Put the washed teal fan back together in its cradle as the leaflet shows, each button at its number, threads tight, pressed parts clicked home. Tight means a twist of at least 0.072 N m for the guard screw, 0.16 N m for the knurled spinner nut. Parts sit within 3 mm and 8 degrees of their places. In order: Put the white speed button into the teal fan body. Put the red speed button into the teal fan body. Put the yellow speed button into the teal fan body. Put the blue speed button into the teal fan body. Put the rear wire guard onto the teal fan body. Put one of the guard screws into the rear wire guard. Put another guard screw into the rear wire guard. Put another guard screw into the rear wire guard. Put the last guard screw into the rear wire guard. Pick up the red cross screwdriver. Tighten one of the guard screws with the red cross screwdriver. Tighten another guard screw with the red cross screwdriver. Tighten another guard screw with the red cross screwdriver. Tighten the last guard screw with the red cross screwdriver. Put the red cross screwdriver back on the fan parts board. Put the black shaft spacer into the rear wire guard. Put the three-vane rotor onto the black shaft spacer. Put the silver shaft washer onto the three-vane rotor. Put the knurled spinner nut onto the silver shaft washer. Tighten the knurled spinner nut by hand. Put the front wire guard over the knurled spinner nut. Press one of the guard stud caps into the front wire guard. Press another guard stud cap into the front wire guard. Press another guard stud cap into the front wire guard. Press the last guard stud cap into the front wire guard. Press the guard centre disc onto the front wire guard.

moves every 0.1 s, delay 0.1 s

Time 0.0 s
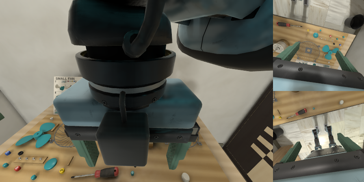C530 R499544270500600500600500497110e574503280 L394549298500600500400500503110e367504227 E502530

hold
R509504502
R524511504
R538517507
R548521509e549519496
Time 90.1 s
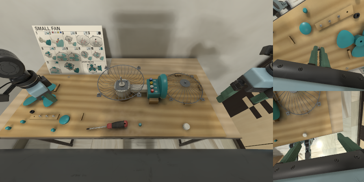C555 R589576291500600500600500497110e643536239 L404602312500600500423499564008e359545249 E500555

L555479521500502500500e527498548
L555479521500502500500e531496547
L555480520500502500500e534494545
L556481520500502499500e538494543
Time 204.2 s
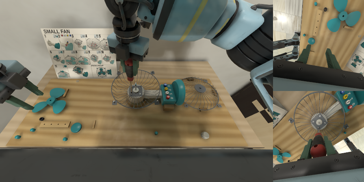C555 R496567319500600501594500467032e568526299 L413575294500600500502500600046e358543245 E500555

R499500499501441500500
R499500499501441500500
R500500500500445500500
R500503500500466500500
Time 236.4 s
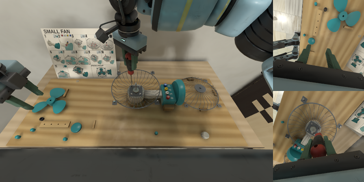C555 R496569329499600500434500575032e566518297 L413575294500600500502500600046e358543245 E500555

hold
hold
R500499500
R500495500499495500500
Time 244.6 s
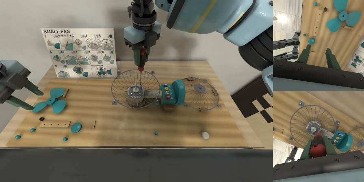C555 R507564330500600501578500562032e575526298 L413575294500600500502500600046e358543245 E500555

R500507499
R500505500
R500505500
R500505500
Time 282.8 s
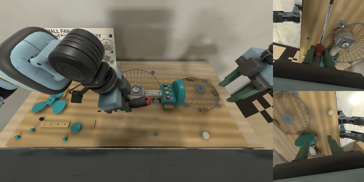C555 R577569295486599500492499400052e641539247 L495579290534594502494500600026e403549294 E500555

R523510493500499492500 L492549478498498512500
R512505496 L492550481499498510500
R503502499 L494549484499499508500e510522498
L496546489499499506500
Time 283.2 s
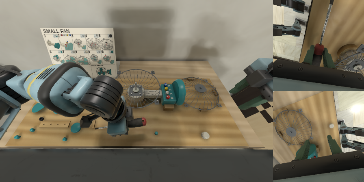C555 R589575291500600500493500400052e643539240 L490602278512599501490500599026e409557295 E500555

L498539494
L499531497500500502500
L499522499
L500512500
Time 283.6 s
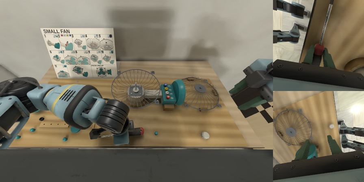C555 R589575291500600500493500400052e643539240 L489619275506600500489500599026e411566293 E500555

L500503500
hold
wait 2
L500500500
L500502500
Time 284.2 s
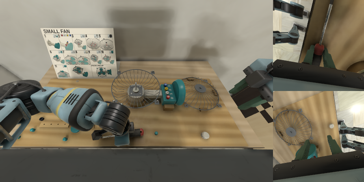C555 R589575291500600500493500400052e643539240 L489623275506600501489500599026e411568293 E500555

L500503500
L500504500
L500505500
L500505500
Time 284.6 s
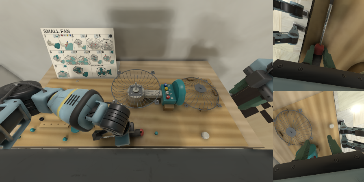C555 R589575291500600500493500400052e643539240 L489624275506600501489500599026e411569292 E500555

L500500500
hold
hold
hold
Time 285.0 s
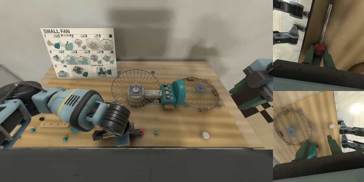C555 R589575291500600500493500400052e643539240 L489624275506600501489500599026e411569292 E500555

hold
hold
L500500500500500500518
hold
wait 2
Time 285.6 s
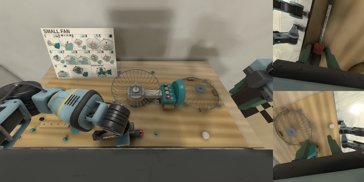C555 R589575291500600500493500400052e643539240 L489624275506600501489500599044e411569292 E500555

hold
hold
L500490500
L498480500
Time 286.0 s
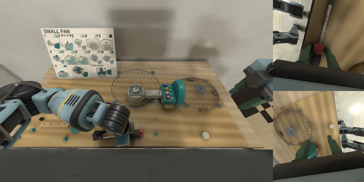C555 R589575291500600500493500400052e643539240 L489624275506600501489500599044e411569292 E500555

L485475502500503500500
L470476505499505500490
L456485507499507501500
L446495508500509501500
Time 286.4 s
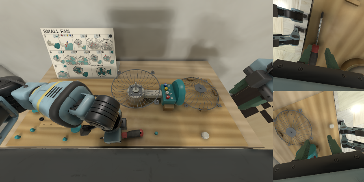C555 R589575291500600500493500400052e643539240 L482615276506600500493500600040e404563292 E500555

L442500510500510501500
L443501511500510501500e445482458
L443501511500510501500e450480454
L442500509500510501500
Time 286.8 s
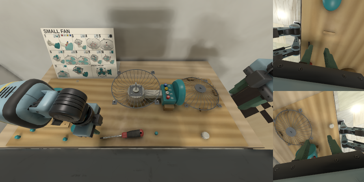C555 R589575291500600500493500400052e643539240 L456614281504600499508500600034e379556277 E500555

L442500507500510501500
L441500507500511501500
L441501508500511501500
L442501509501510501500
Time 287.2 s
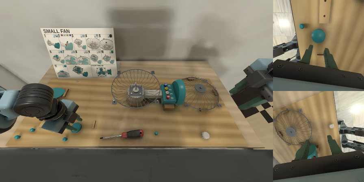C555 R589575291500600500493500400052e643539240 L430614285503600499524500597034e362549254 E500555

L442501509500510501500
L443500510500510501500
L443500510501510501500
L445500509501510502500
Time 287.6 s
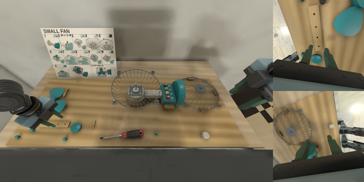C555 R589575291500600500493500400052e643539240 L405614289502600499537500593034e355544235 E500555

L451500508500509501500
L458500507500508501500
L466500505501506501500
L475500504501504501500
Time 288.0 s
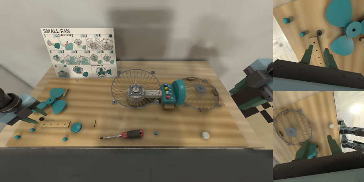C555 R589575291500600500493500400052e643539240 L385614293501600499549501587034e354541225 E500555

L486500503
hold
hold
hold
hold
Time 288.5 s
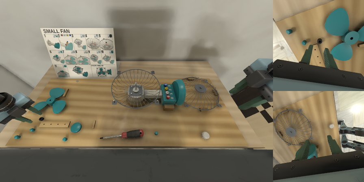C555 R589575291500600500493500400052e643539240 L380614294500600500551500586034e353541224 E500555

L498507502500503500500
L496514504500506500500
L494519504500506500500
L495519504500505500500
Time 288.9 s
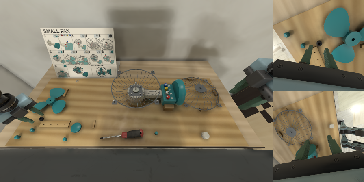C555 R589575291500600500493500400052e643539240 L379617294500600500554500584034e353541225 E500555

L497517502500503500500
L499513501
L500508500
hold
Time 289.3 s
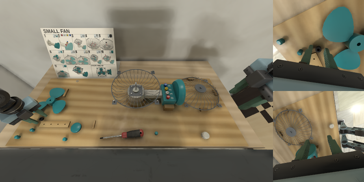C555 R589575291500600500493500400052e643539240 L378625295500600500558500581034e354543227 E500555

hold
hold
L500499500500501500466
hold
hold
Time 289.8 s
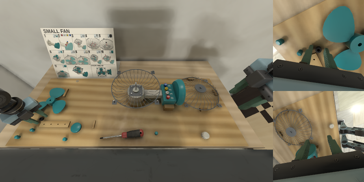C555 R589575291500600500493500400052e643539240 L378625295500600500558500581033e354543227 E500555

hold
hold
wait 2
L500491500
L503481501
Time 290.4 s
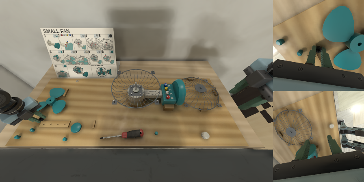C555 R589575291500600500493500400052e643539240 L378624295500600500559500581016e354543227 E500555

L519475505
L538476509
L551477512e503503528
L556478513e506502536
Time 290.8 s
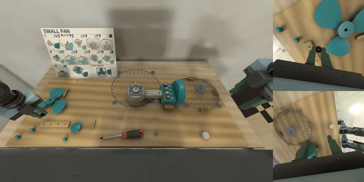C555 R589575291500600500493500400052e643539240 L389614298500600500559500581016e354543229 E500555

L558479513e509501541
L558481512
L558481513
L558482514
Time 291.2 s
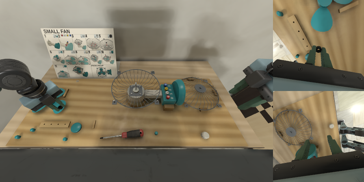C555 R589575291500600500493500400052e643539240 L414605303500600500559500581016e358544247 E500555

L558482514
L559481514e533495552
L558481513
L557481513
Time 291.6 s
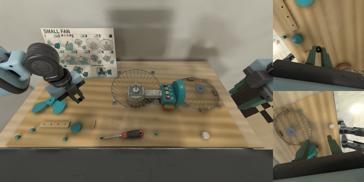C555 R589575291500600500493500400052e643539240 L436598308500600500559500581016e370544269 E500555

L558481513
L558482514e549490540
L560484514e551489536
L559487514e553491531
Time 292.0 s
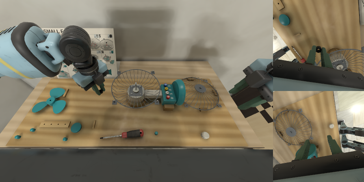C555 R589575291500600500493500400052e643539240 L465589314500600500559500581016e389541287 E500555

L559489513
L557490513501500500500
L551493512
L544495511
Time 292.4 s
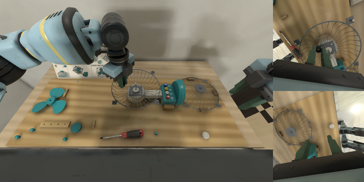C555 R589575291500600500493500400052e643539240 L490585319500600500559501581016e413537298 E500555

L534497508
L525498506e524494503
L513499503e512495501
L504500501
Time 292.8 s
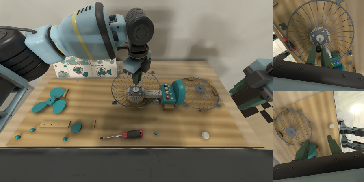C555 R589575291500600500493500400052e643539240 L503584323500600500559500581016e429536302 E500555

hold
L500500500
L500500500
L499501501
L497503503
